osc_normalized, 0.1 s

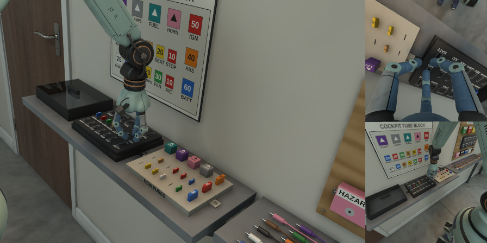R 397 -188 72, 0 0 -100, 27 96 1, 21, tips 0 -19 146, 16 9 147, -16 10 146. Base. Camera -297 -698 552, 80 40 -44, 49 -86 11

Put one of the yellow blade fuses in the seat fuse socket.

[-0.062, -0.112, -0.006, 0.000, 0.000, 0.000, 0.70, 0.000, 0.000, 0.000, 0.000, 0.000, 0.000, 0.000, 0.000, 0.000, 0.000, 0.000, 0.000]
